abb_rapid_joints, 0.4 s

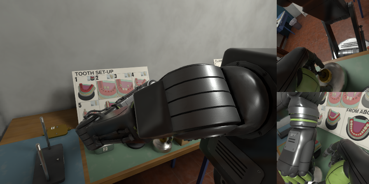R joints 43 28 -63 100 86 -46 21, 374 81 83, -53 56 -63, 73 69 1, 44, tips 15 6 125, 15 87 126, 6 44 75, -10 40 66, -22 39 59. L joints 44 34 -55 104 93 -101 -85, 328 118 47, 0 0 -100, 84 54 0, 27, tips 15 -18 124, 15 -76 125, 6 -43 74, -10 -40 66, -21 -39 59. Torso joints 472. Base. Camera -128 350 482, 89 -22 -41, -23 -97 4
T_ROB_R: MoveAbsJ [43.0,28.0,-63.1,99.9,86.2,-46.2,20.7], vmax, fine, tool0;
T_ROB_R: g_MoveTo 44.2;
T_ROB_R: Set_thumb [14.8,6.1,124.6];
T_ROB_R: Set_index [14.7,86.8,125.7];
T_ROB_R: Set_middle [6.0,43.9,74.6];
T_ROB_R: Set_ring [-10.1,39.9,65.6];
T_ROB_R: Set_little [-21.7,39.2,59.2];
T_ROB_L: MoveAbsJ [44.5,34.4,-55.2,103.6,93.0,-101.4,-85.2], vmax, fine, tool0;
T_ROB_L: g_MoveTo 26.5;
T_ROB_L: Set_thumb [14.8,-18.0,124.3];
T_ROB_L: Set_index [14.7,-75.6,125.4];
T_ROB_L: Set_middle [6.3,-43.3,74.3];
T_ROB_L: Set_ring [-9.8,-40.0,66.1];
T_ROB_L: Set_little [-21.0,-39.4,59.3];
Set_torso [472.3];
Set_base [0.0,0.0,0.0];

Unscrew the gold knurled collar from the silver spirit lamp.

T_ROB_R: MoveAbsJ [40.8,24.0,-65.3,95.7,88.3,-46.4,14.0], vmax, fine, tool0;
T_ROB_R: g_MoveTo 44.0;
T_ROB_R: Set_thumb [14.5,6.6,124.8];
T_ROB_R: Set_index [14.7,86.9,125.7];
T_ROB_R: Set_middle [6.0,43.9,74.7];
T_ROB_R: Set_ring [-9.4,40.0,65.8];
T_ROB_R: Set_little [-21.4,39.2,59.1];
T_ROB_L: MoveAbsJ [66.1,29.1,-84.1,98.1,101.9,-104.4,-115.0], vmax, fine, tool0;
T_ROB_L: g_MoveTo 26.3;
T_ROB_L: Set_thumb [14.7,-18.1,124.3];
T_ROB_L: Set_index [14.6,-75.5,125.4];
T_ROB_L: Set_middle [6.3,-43.9,74.3];
T_ROB_L: Set_ring [-9.8,-39.9,66.1];
T_ROB_L: Set_little [-21.1,-39.4,58.8];
Set_base [0.0,-0.1,0.0];
